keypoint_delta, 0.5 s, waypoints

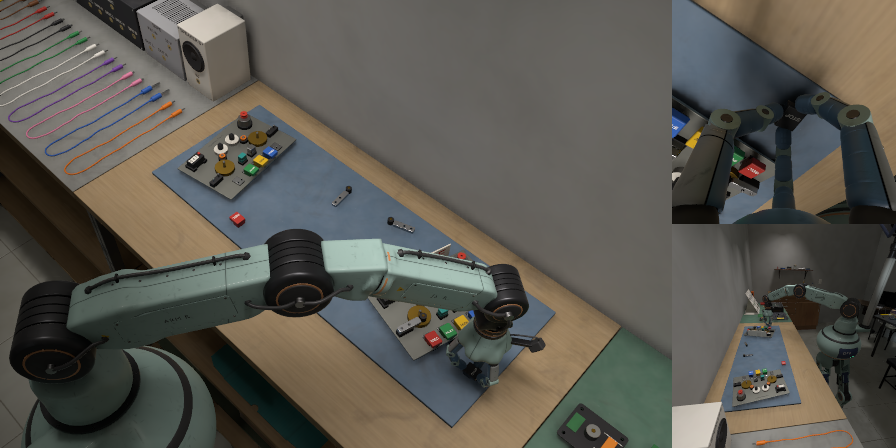R 287 1196 638, 0 100 0, -66 0 -75, 21, tips 0 -10 145, 20 10 146, -21 11 146. Base. Camera 2085, 1 77 64, 100 -2 0

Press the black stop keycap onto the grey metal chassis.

R467433589488500489509500510t500507496i487495495m514493494 B500500500
